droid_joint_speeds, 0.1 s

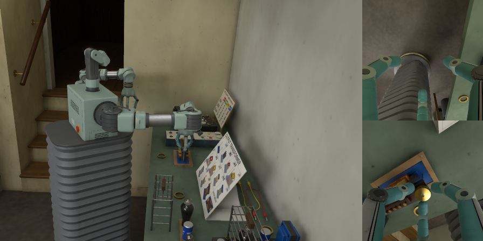R joints 91 29 -99 94 -119 97 36, 521 -131 964, 0 0 -100, -100 0 0, 34, tips 0 -25 146, 22 12 146, -21 13 146. L joints 92 75 -83 116 -127 120 1, 399 401 1049, 1 0 -100, 100 0 1, 81, tips 0 48 146, 42 -25 146, -42 -24 147. Torso joints 417. Base. Camera -449 -1477 1779, 53 77 -36, 84 -54 8

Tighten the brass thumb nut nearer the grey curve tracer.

[0.15, -0.01, 0.03, 0.00, 0.08, 0.13, -0.02, 0.75, 0.000, 0.000, 0.000, 0.000, 0.000, 0.000, -0.011, -0.003, 0.000, 0.00, 0.00, 0.00, 0.00, 0.00, 0.00, 0.00, 0.43, 0.000, 0.000, 0.000, 0.000, 0.000, 0.000, 0.000, 0.000, 0.000, 0.000, 0.000, 0.000, 0.00]
